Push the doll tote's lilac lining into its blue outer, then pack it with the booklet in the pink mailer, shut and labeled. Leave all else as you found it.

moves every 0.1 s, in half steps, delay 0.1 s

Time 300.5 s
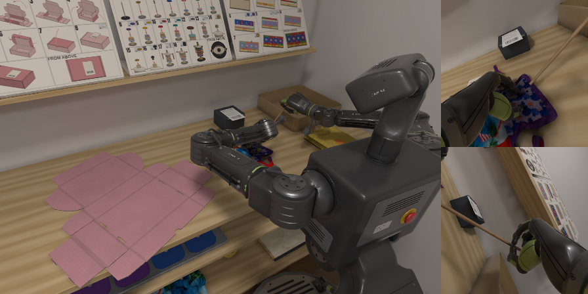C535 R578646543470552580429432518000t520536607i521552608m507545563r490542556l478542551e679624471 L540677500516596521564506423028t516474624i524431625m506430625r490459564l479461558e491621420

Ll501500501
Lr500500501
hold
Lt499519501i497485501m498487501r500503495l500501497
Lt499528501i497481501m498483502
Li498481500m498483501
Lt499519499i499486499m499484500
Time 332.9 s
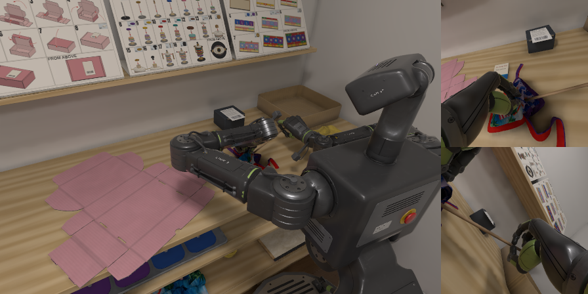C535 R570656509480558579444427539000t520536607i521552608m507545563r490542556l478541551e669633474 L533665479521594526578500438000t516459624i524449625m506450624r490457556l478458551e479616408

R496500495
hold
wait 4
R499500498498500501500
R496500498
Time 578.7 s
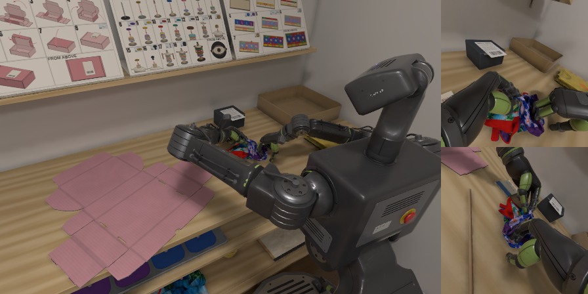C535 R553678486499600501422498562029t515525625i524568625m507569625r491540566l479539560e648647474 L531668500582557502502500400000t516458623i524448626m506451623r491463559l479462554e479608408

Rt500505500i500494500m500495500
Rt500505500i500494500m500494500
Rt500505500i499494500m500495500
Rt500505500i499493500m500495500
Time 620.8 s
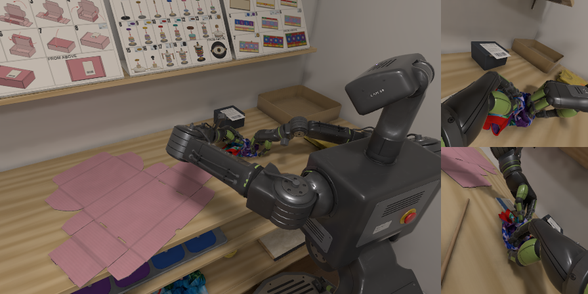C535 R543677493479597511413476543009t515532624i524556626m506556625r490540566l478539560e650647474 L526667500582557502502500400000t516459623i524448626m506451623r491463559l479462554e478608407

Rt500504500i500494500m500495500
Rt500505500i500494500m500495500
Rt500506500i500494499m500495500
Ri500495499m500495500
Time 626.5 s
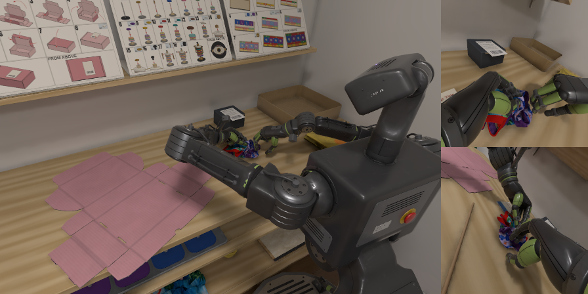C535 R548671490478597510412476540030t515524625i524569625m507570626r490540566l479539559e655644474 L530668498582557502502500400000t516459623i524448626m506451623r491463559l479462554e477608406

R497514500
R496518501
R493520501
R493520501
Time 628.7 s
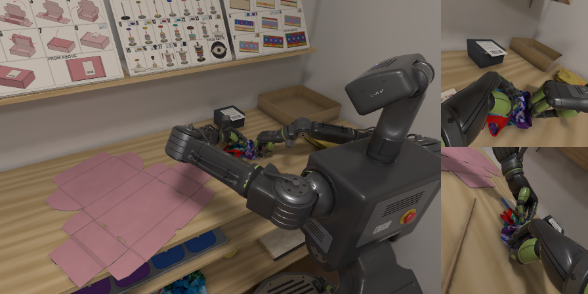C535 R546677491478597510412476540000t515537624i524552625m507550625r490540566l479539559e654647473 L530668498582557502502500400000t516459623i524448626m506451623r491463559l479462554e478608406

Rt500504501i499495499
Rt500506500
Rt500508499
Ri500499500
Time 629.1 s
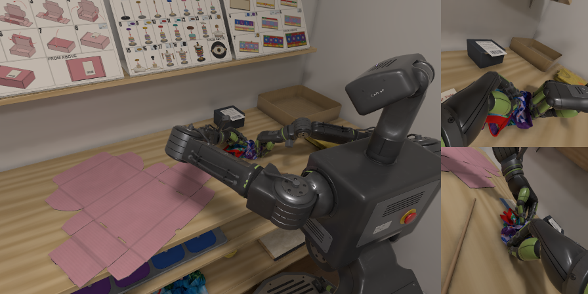C535 R546677490478597510412476540000t515539626i524548625m507548626r490540566l479539559e654647473 L530668498582557502502500400000t516459623i524448626m506451623r491463559l479462554e478608406

Rt501510496i499496498m499495497r500500499
Rt502517493i497492497m498491495r500500497l500501498
Rt502522490i496491496m498489493l501500497
Rr500500497l501501497
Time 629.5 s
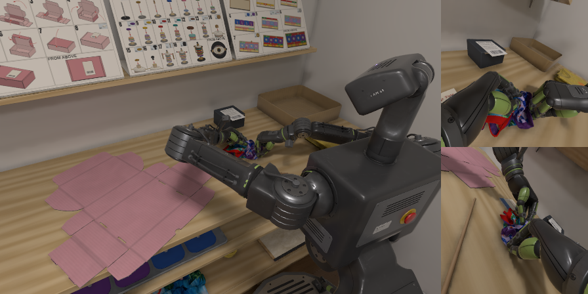C535 R546677491478597510412476540000t514542625i523546624m506548626r490540564l479539558e654647473 L530668498582557502502500400000t516459623i524448626m506451623r491463559l479462554e478608406

Ri497491496r500500497l501501498
Rr500500497l500500498
Rr500500497l500500498
Rr500500497l500500498
R503498497l500501498
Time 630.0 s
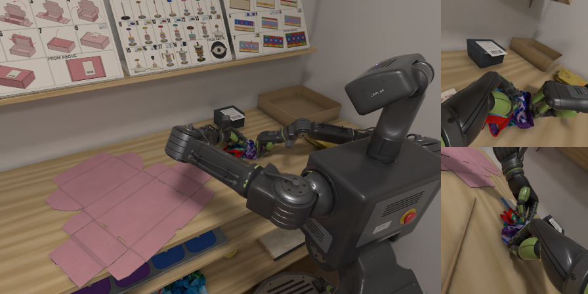C535 R546678491478597510412476540000t514544624i523548625m505547625r491540559l479540554e654647473 L530668498582557502502500400000t516459623i524448626m506451623r491463559l479462554e477608406

R506496498r500501498l500501498
R509494495
R512490495r499501498l500501499
R512488495r499501499l500501499
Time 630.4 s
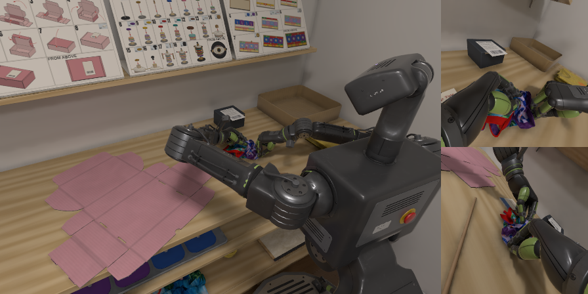C535 R547677490478597510412476540000t514544624i523548625m505548625r491541558l479541552e655647473 L530668498582557502502500400000t516459623i524448626m506451623r491463559l479462554e477608406

R512488495
R509490495r500502499
R506494495
R503496497
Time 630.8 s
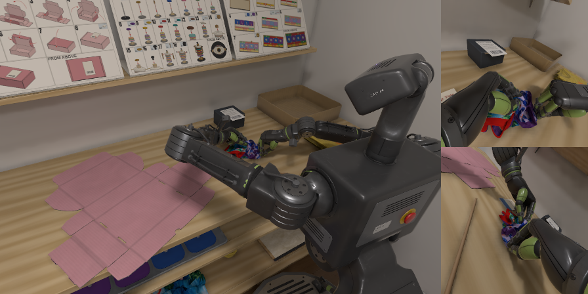C535 R549675489478597510412476540000t514544624i523548625m505548625r490542556l478542551e657646473 L530668498582557502502500400000t516459623i524448626m506451623r491463559l479462554e477608406

hold
hold
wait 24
R505498496
R509498495
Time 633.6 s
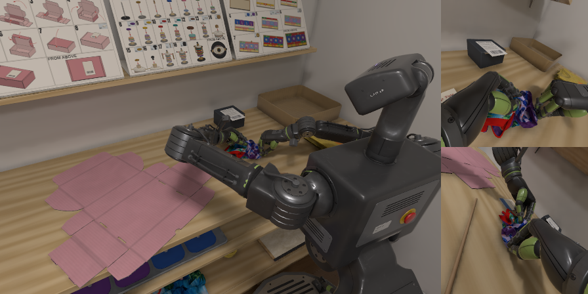C535 R550675489478597510412476540000t514544624i523548625m505548625r490543556l478542551e657646473 L530668498582557502502500400000t516459623i524448626m506451623r491463559l479462554e477608406

R516498494
R521500490
R522500489
R524498491
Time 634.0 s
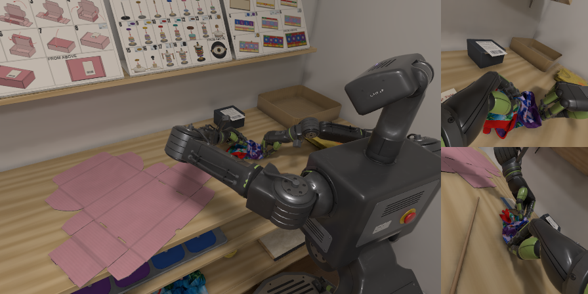C535 R553676488478597510412476540000t514544624i523548625m505548625r490543556l478542551e660646472 L530668498582557502502500400000t516459623i524448626m506451623r491463559l479462554e477608406

R522498492
R521500490
R516500491
R510498494
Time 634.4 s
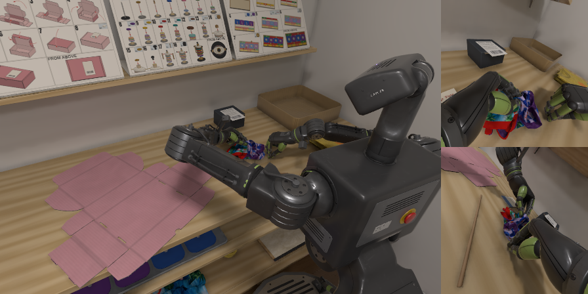C535 R558676486478597510412476540000t514544624i523548625m505548625r490543556l478542551e665646471 L530668498582557502502500400000t516459623i524448626m506451623r491463559l479462554e477608406

R506498498t501503499i501501500m501501499r500500501l500500501
Rt502500500i501503501m500503500r500499504l501499503
Rt502500499i501502500r500498506l501498505
Rt501502499r500498505l501498505
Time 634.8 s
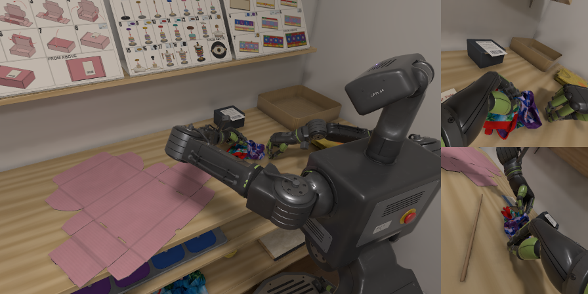C535 R559676486478597510412476541000t515543624i524551626m505551626r490542560l479540554e666646470 L530668498582557502502500400000t516459623i524448626m506451623r491463559l479462554e477608406

Rt501503498i500499499m500499499r500499503
Rt501504499r500500501l500500501
Rr500501499l500501499
R499496498t501503499
R499492498r500500498l500500499
R497486497500498500500l500500499
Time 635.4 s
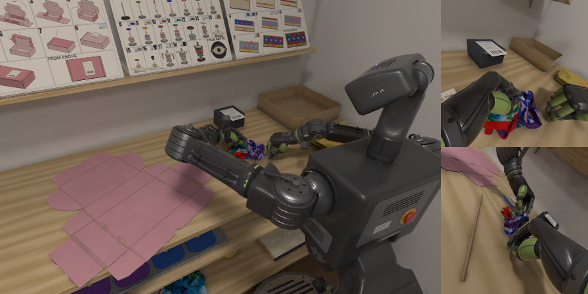C535 R558676486478597510412476540000t515544624i524551625m505551625r490541562l479540556e666646471 L530668498582557502502500400000t516459623i524448626m506451623r491463559l479462554e477608406

R495478497
R492472496500498500500
R491468495500496500500
R492468496500496500500
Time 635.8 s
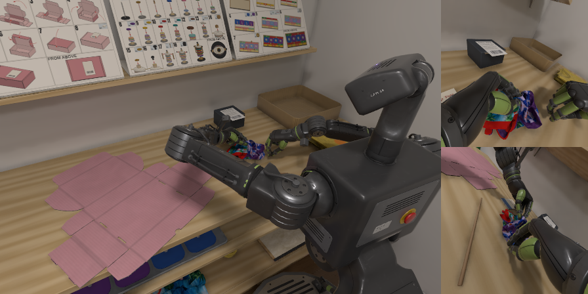C535 R557672486478597510411476539000t515544623i524551625m505551625r490541561l478540555e665644472 L530668498582557502502500400000t516459623i524448626m506451623r491463559l479462554e477608406

R495476497m500498499
R496484498500498500500
hold
hold
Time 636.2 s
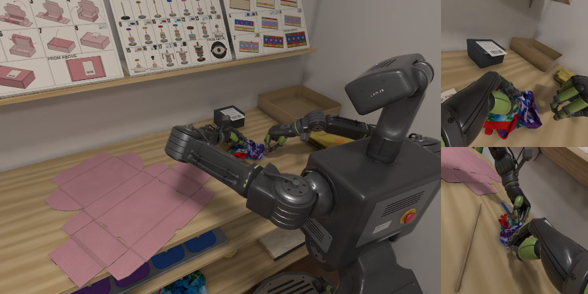C535 R556667485478597509410476537000t515544623i524551625m505551625r490541561l478540555e663642473 L530668498582557502502500400000t516459623i524448626m506451623r491463559l479462554e477608406

hold
Rt501501500i500502501m500499500
Rt500488503i503515504m500507502r500498505l501499501
Rt500469504i502534504m501528505r500497526l503494513
Rt500459502i499542500m499546503r497526556l501506541
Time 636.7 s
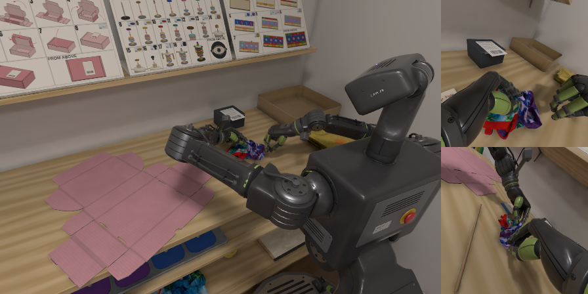C535 R556667485478597509410476537006t515537625i526561628m506555627r490539564l479539556e663642473 L530668498582557502502500400000t516459623i524448626m506451623r491463559l479462554e477608406

Rt501462498i496532497m498544498r496558554l495540551
Rt500472495i497522495r497567529l491564532
Ri496513496m499512496r500543504l494553506
Rl498524495
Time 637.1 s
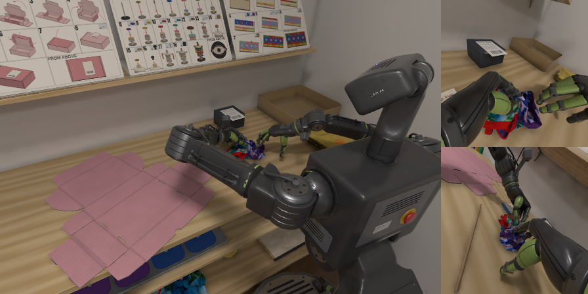C535 R556667485478597509410476537094t516492624i523600626m504604627r487598623l474586609e663642473 L530668498582557502502500400000t516459623i524448626m506451623r491463559l479462554e477608406

Rl500510495
Rt500499500l499506497
hold
hold
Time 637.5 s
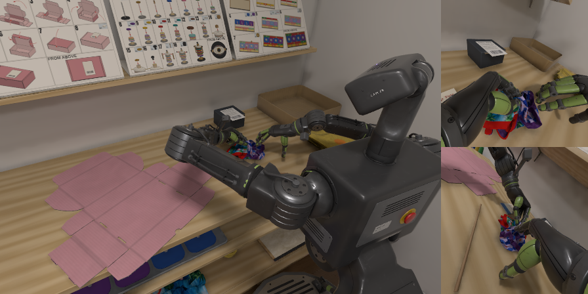C535 R556667485478597509410476537096t515488623i520603625m504606625r487606622l472604602e663642473 L530668498582557502502500400000t516459623i524448626m506451623r491463559l479462554e477608406

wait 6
Rt500508501i501497500m500495500r500496500l500497502
R498498501t500517501i501489500m500488500r500488500l500491505
R497498503m500488500
R495498504t500513500i500493499m500488500r500489500l501491504
R494500505t500514500i500491499m500488500r500489500l501491503
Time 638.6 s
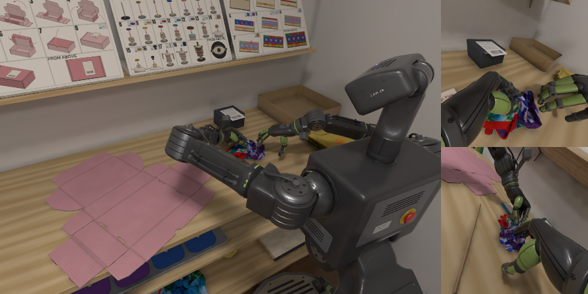C535 R555667486478597509410476537076t515502624i521592626m504596625r487596622l472597606e662642474 L530668498582557502502500400000t516459623i524448626m506451623r491463559l479462554e477608406

R494500505500500497500t500515500i500488500m500488500r500489500l501490502
R494498505t500513500i500489500m500488500r500488500l500487501
R494498505t500508500i500488500m500488500r500488500l500489500
R495500504499500498500t500501500i500490500m500490500r500489500l500490500
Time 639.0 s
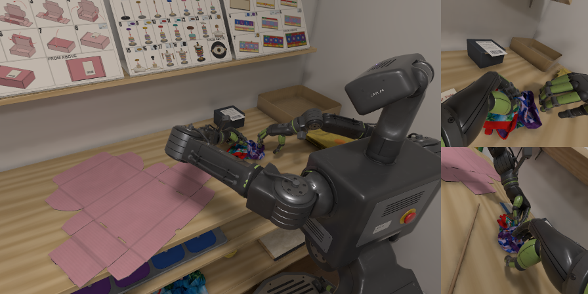C535 R554667487480597509410478537044t515520624i521579625m504579625r487580622l473580610e660641474 L530668498582557502502500400000t516459623i524448626m506451623r491463559l479462554e477608406

R494500505t500501500i500495500m500495500r500495500l500497500
R494500505t500501500i500498500m500499500r500496500l500497500
R494500505t501514497i500493498m500497499
R494500505t500503500i500497500m500499500
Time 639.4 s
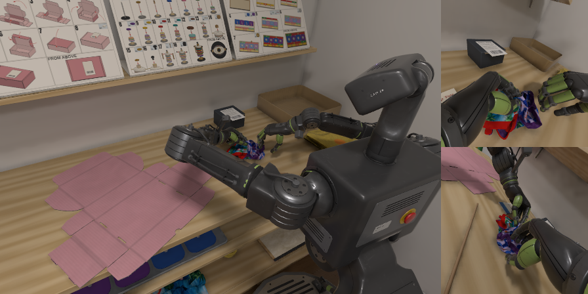C535 R552667489480598508410479537034t515522624i521571625m504572625r487572622l473574610e658641475 L530668498582557502502500400000t516459623i524448626m506451623r491463559l479462554e477608406

R494498505499500498500t501510498i500493499m500495499
R494500505t499494502i500503501m500500501
R494502505t499494501
R494502502500500497500t499493501
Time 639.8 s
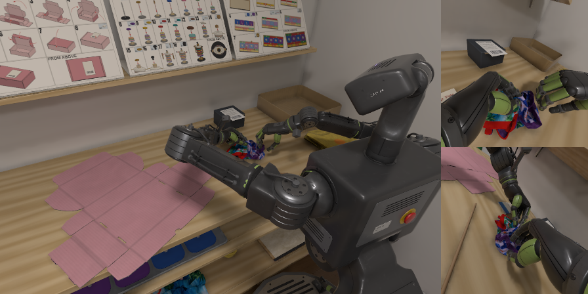C535 R551668490481598508410480537025t516528624i521567625m504569625r487571622l473573610e656641475 L530668498582557502502500400000t516459623i524448626m506451623r491463559l479462554e477608406

R494502502m500501500
R493504504
R493504504499500498500
R494504502
